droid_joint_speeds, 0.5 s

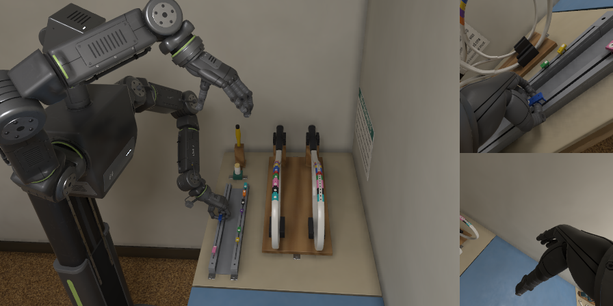R joints 161 30 -125 90 -60 76 -134, 483 -143 722, 0 0 -100, 100 0 0, 81, tips 13 -10 103, 18 89 104, 3 90 105, -11 90 102, -24 88 86. L joints 28 59 -97 113 -19 -59 110, 320 241 37, 3 -1 -100, -99 -12 -3, 0, tips 15 -29 89, 16 -46 91, 5 -38 52, -8 -36 47, -18 -35 43. Torso joints 891. Base. Camera 683 -836 1097, -23 80 -56, 97 22 -8

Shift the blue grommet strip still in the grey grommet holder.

[0.00, 0.00, 0.00, 0.00, 0.00, 0.00, 0.00, 0.00, 0.000, 0.000, 0.000, 0.000, 0.000, 0.000, 0.000, 0.000, 0.000, 0.000, 0.000, 0.000, 0.000, 0.000, 0.000, 0.01, 0.02, 0.01, 0.03, 0.01, -0.01, -0.02, 1.00, 0.000, -0.004, -0.001, 0.000, 0.005, -0.001, 0.000, 0.000, 0.000, 0.000, 0.000, 0.000, 0.000, 0.000, 0.000, 0.000, 0.000, 0.000, 0.000]
